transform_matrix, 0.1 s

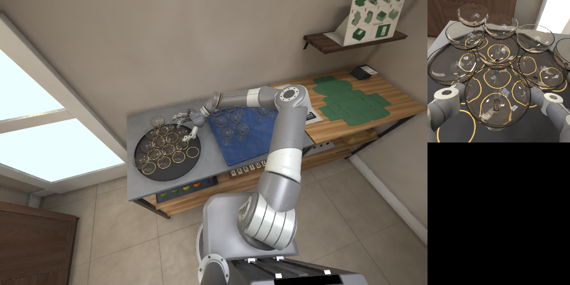R 571 311 129, -29 77 -57, 94 35 0, 84, tips 0 -56 176, 30 100 173, 0 51 178, -30 101 173. Camera 10 153 858, 55 -3 -84, -5 -100 0
matrix: -0.204 0.936 -0.287 0.571 0.534 0.352 0.768 0.311 0.820 0.003 -0.572 0.129; gripper: 0.084; thumb: 0.000 -0.056 0.176; index: 0.030 0.100 0.173; middle: 0.000 0.051 0.178; ring: -0.030 0.101 0.173

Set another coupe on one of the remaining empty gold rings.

matrix: -0.199 0.939 -0.281 0.572 0.536 0.345 0.770 0.310 0.820 0.003 -0.572 0.128; gripper: 0.070; thumb: 0.000 -0.051 0.176; middle: 0.000 0.043 0.178
